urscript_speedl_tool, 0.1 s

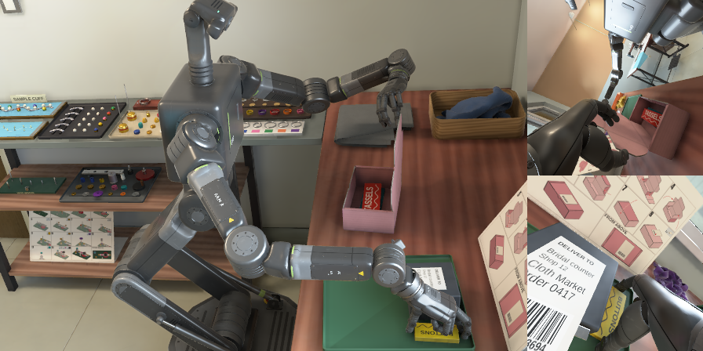R 281 1064 1007, 0 100 0, 98 0 -18, 96, tips 15 -11 123, 23 103 125, 6 106 125, -10 40 66, -22 39 59. L 299 890 1682, 8 78 -62, 62 45 64, 50, tips 15 -14 124, 24 -80 126, 7 -80 125, -10 -40 66, -21 -39 60. Base. Camera 1083, -5 52 85, 99 10 0

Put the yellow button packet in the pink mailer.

speedl(in_tool([0.000, 0.000, 0.000, 0.00, 0.00, 0.00]), a=5) # right
rq_move(16) # right
set_thumb([0.000, 0.000, 0.000]) # right
set_index([0.000, 0.000, 0.000]) # right
set_middle([0.000, 0.000, 0.000]) # right
set_ring([0.000, 0.000, 0.000]) # right
set_little([0.000, 0.000, 0.000]) # right
speedl(in_tool([0.000, 0.000, 0.000, 0.00, 0.00, 0.00]), a=5) # left
rq_move(121) # left
set_thumb([0.000, 0.000, 0.000]) # left
set_index([0.000, 0.000, 0.000]) # left
set_middle([0.000, 0.000, 0.000]) # left
set_ring([0.000, 0.000, 0.000]) # left
set_little([0.000, 0.000, 0.000]) # left
set_base([0.000, 0.000, 0.00])
